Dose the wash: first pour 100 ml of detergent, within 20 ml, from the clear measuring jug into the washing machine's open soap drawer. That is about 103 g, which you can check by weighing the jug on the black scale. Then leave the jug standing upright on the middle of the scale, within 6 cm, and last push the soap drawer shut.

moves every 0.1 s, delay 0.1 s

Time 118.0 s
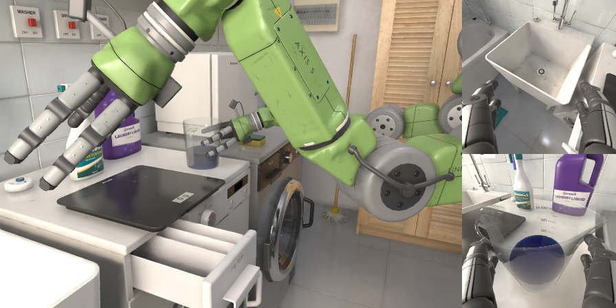C516 R482568518408538493492500600126t518422644i518577645m482577645r482423645e605545480 L458522343430571495493500600126t518574647i518426647m482426647r482574647e552536356

R499500500t500501501i500498501m500498501r500502501
hold
Ri500496502m500496502r500504502
Rt500511504i500482506m500482506r500518506
Rt500504502i500499501m500499501r500501501
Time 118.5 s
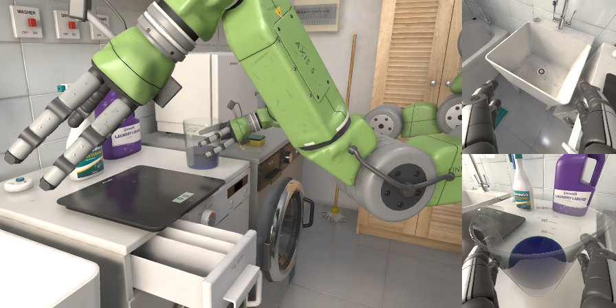C516 R481568518408538493493500600126t518423645i518574646m482574647r482426647e605544480 L458522343430571495493500600126t518574647i518426647m482426647r482574647e552536356

Rt500504500i500501499m500497499r500503499
Rt500497499m500502497r500498497
Ri500502499
Rm500497499r500503499
Rm500496500r500504500
Rm500495500r500505500
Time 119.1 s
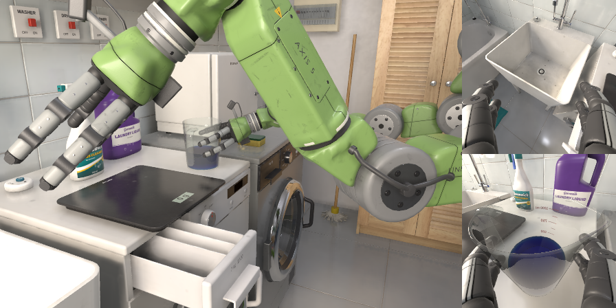C516 R481568518408538493493500600126t518425646i518574646m482565647r482435647e605544480 L458522343430571495493500600126t518574647i518426647m482426647r482574647e552536356

Rm500495500r500505500
Rm500495500r500499500
Rm500495500r500499500
Rm500495500
Rm500495500
Rt500510503i500487504m500488501r500513502
Rt500521505i500470506m500473500r500530502
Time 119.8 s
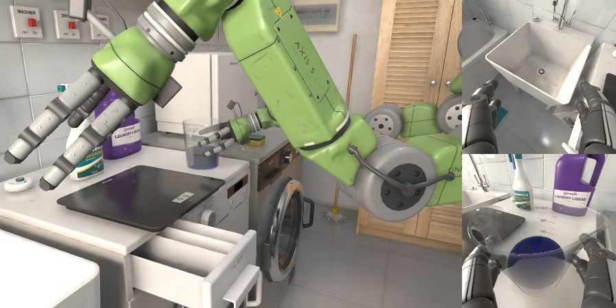C516 R481568518408538493493500600126t518425646i518574646m482558646r482435646e605544481 L458522343430571495493500600126t518574647i518426647m482426647r482574647e552536356

Rt500531505i500455505m500458497r500545500
Ri500462503m500455496r500545499
Ri500466503m500455495r500545498
Ri500468503
Ri500470504m500457496
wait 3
R501497500
R501495500
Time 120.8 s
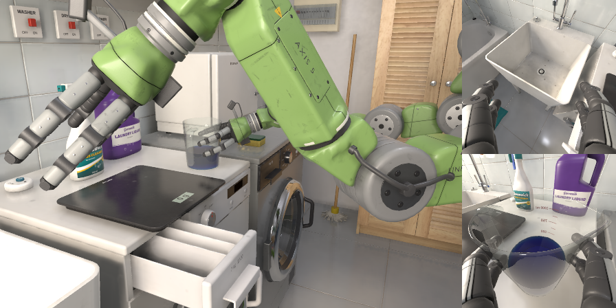C516 R481568518408537493493500600114t518432648i518562649m482557647r482438647e605545480 L458522343430571495493500600126t518574647i518426647m482426647r482574647e552536356

R501490500
R501486499
R502482495500500501500
R503481490500499501500
R503480483499497501500
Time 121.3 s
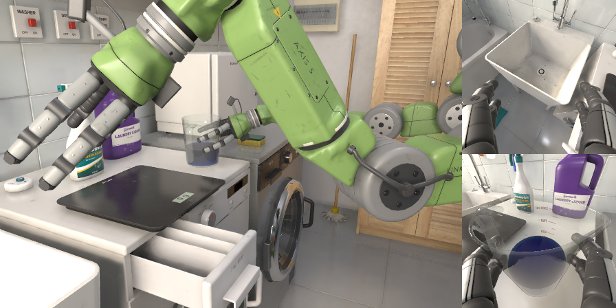C516 R481564516408537493493500600114t518433648i518562649m482557647r482438647e605543479 L457523343430571495493500600126t518574647i518426647m482426647r482574647e552536356

R503482477499496501500
R503486469499495500500
R503488462499494500500
R504492455499493500500
R505495450499493501500
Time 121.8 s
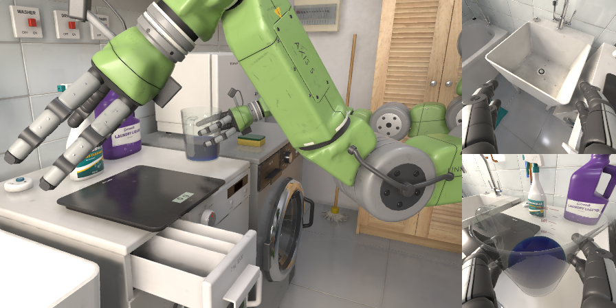C516 R482557501408537485484502599114t518433648i518562649m482557647r482438647e608543474 L457523343430571495493500600126t518574647i518426647m482426647r482574647e552536356

R505496448498492501500
R505496448498492501500
R505496448498492501500
R505497448498492500500
R504496448498491500500
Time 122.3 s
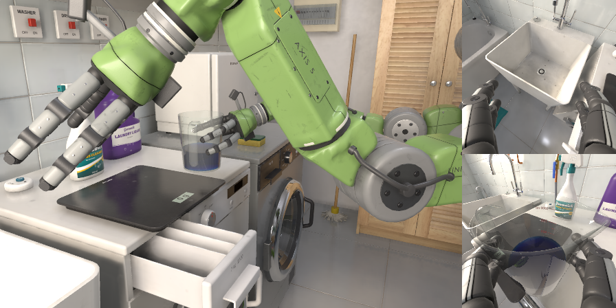C516 R484556474411536472472504596114t518433648i518562649m482557647r482438647e613545465 L457523343430571495493500600126t518574647i518426647m482426647r482574647e552536356

R504495448498491501500
R505495448498492501500
R506494449497492501500
R506494449496492500500
R505496449494492500500t500524504i500469503m500456496r500546498
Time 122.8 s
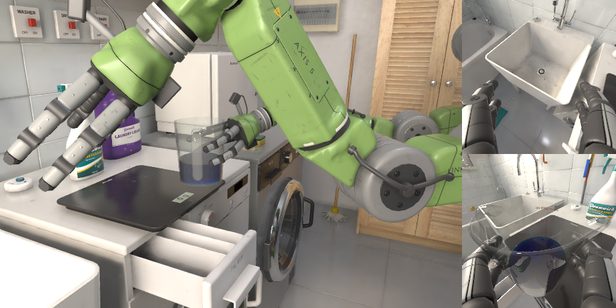C516 R486555449415535460460506591114t518433648i518562649m482557647r482438647e614546461 L457523343430571495493500600126t518574647i518426647m482426647r482574647e552536356

R505500448492492499500
R506503448491492499500
R506506449489492499500
R506508449488493499500
R506510450488493499500
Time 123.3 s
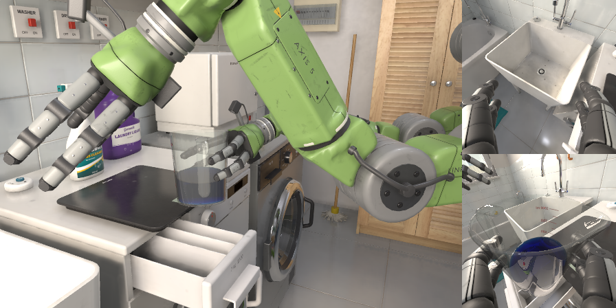C516 R488556419423529443447521582113t518432648i518561649m482557647r482438647e613548454 L457523343430571495493500600126t518574647i518426647m482426647r482574647e552536356

R506512451487493499500
R506514454487493498500
R506514458487494498500
R506511463486494498500
R505509468486495497500
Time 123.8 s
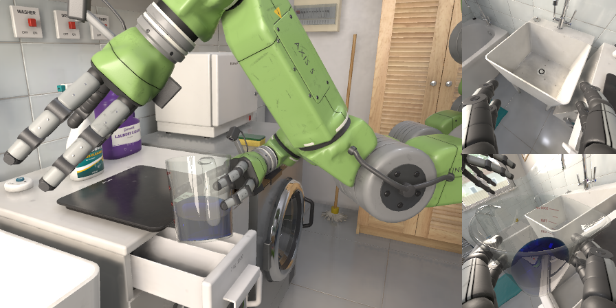C516 R490563396430518431440538570113t518432648i518561649m482557647r482438647e611551450 L457523343430571495493500600126t518574647i518426647m482426647r482574647e552536356

R504506473486496497500
R504505478486497497500
R504504482486497496500i500471504
R504502485487498496500
R503503488488498497500
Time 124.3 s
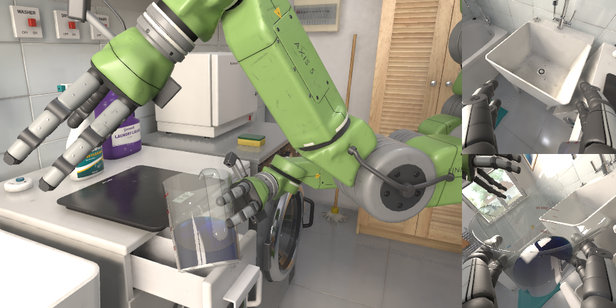C516 R492567382436504423439557554113t518433648i518561649m482557647r482438647e607555447 L457523343430571495493500600126t518574647i518426647m482426647r482574647e552536356

R503505491489498497500
R503505493491499497500
R502502495493499498500
R502499496495499499500
R502499498
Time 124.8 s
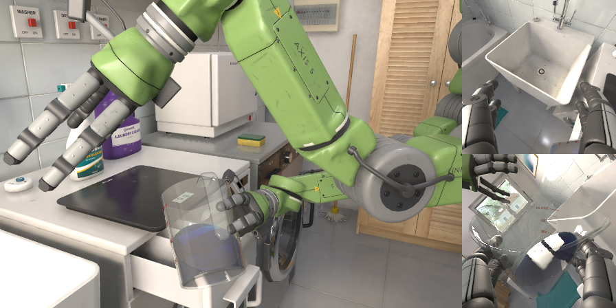C516 R492569377438494422441570541113t518433648i518562649m482557647r482438647e605558445 L457523343430571495493500600126t518574647i518426647m482426647r482574647e552536356

R502499499498500500500
hold
hold
hold
hold
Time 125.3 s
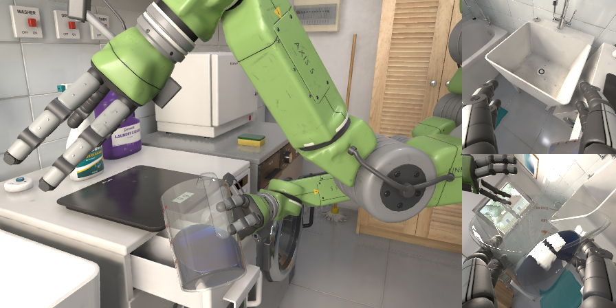C516 R493569376438492422441571539113t518433648i518562649m482557647r482438647e605558445 L457523343430571495493500600126t518574647i518426647m482426647r482574647e552536356

R502497501
hold
hold
hold
hold
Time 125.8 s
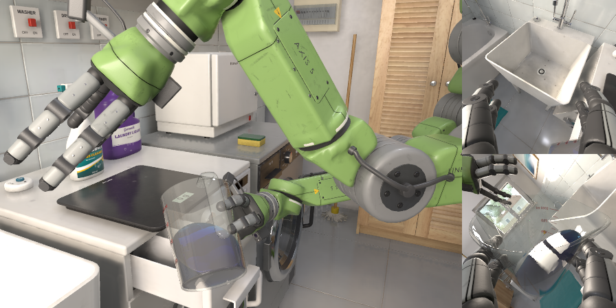C516 R493569377438492422441571539113t518433648i518562649m482557647r482438647e605558445 L457523343430571495493500600126t518574647i518426647m482426647r482574647e552536356

Rt501523504i499470504r499546498
hold
hold
hold
hold
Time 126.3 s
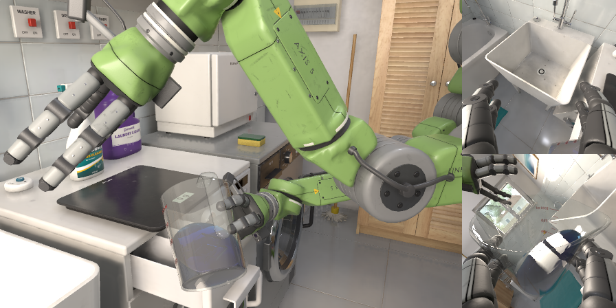C516 R493569377438492422441571539114t519433648i518562649m482557647r482438647e605558445 L457523343430571495493500600126t518574647i518426647m482426647r482574647e552536356

hold
R502497501499500500500
R502497501497500499500
R502496501495500498500
R501495500494500498500
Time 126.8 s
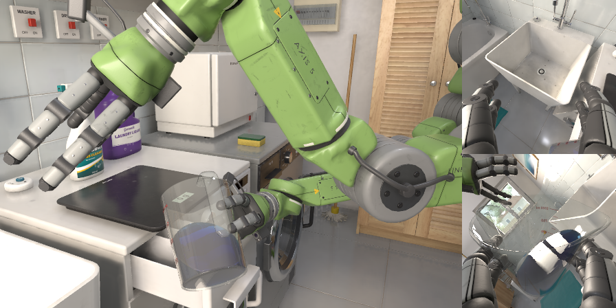C516 R493569377438492422442572538114t519433648i518562649m482557647r482438647e605558445 L457523343430571495493500600126t518574647i518426647m482426647r482574647e552536356

R501494501493500498500
R501495501493500498500
R501495501493500498500
R501495501493500498500
R501495501494500499500
